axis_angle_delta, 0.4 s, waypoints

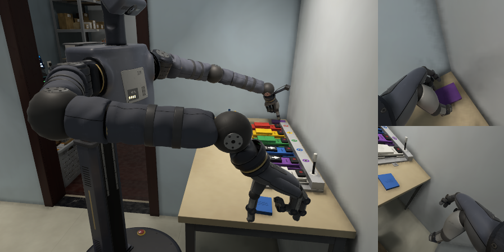R 671 -261 982, 0 -1 -100, 82 57 0, 79, tips 15 0 125, 24 93 126, 6 94 126, -10 40 66, -21 39 60. L 502 812 865, 34 9 -94, 26 -97 0, 46, tips 15 -5 124, 15 -88 125, 6 -43 74, -10 -40 66, -22 -39 59. Base. Camera 730 -745 1346, -44 83 -34, 89 46 -1

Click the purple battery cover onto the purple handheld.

right position: 0.0 0.0 0.0; gripper: 8.0; index: 0.0 0.0 0.0; middle: 0.0 0.0 0.0; little: 0.0 0.0 0.0
left position: 0.2 0.1 -2.6; rotation: -0.44 -0.65 0.62 0.8; gripper: 3.6; thumb: 0.0 -0.7 0.0; index: 0.0 0.8 0.0; middle: 0.0 0.0 0.0; little: 0.0 0.0 0.0
base: 0.0 0.0 0.0
